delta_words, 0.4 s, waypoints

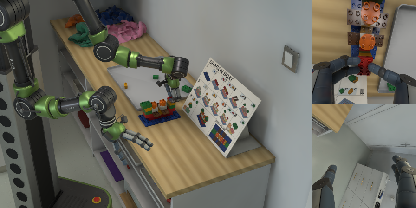R -73 1083 1281, 68 66 -31, 60 -75 -27, 126, tips 0 -75 146, 12 74 147, -12 74 147. L 76 1255 1895, -2 100 4, -41 -4 91, 15, tips 0 17 128, 12 -15 129, -12 -15 129. Base. Camera 2106, 0 56 83, 100 0 0

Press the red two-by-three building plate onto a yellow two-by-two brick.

R right 1 up 1 away 1 tipaway 0i500500500m500500500 L up 6 tipaway 0 close 15t500494499i500505500m500504500 B500500500
